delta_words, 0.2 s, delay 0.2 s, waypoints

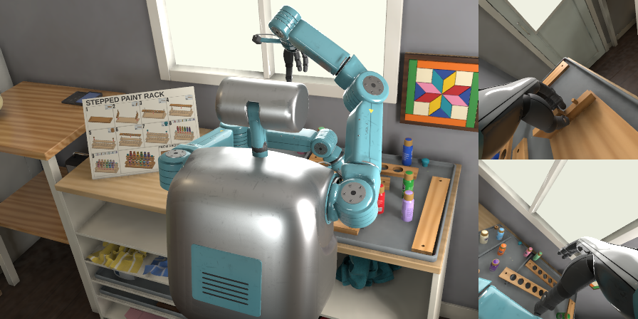R 107 647 1486, 0 100 0, 42 0 91, 96, tips 15 -12 123, 23 106 124, 6 106 125. L 265 1016 1321, 2 100 1, -90 1 44, 14, tips 15 -32 125, 24 -61 125, 7 -60 126. Base. Camera 1082, -5 53 85, 100 10 0

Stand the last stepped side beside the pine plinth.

R right 0 tipaway 0t500500500i500500500m499500500 L left 1 up 31 open 4t500501500i500499500m500497500
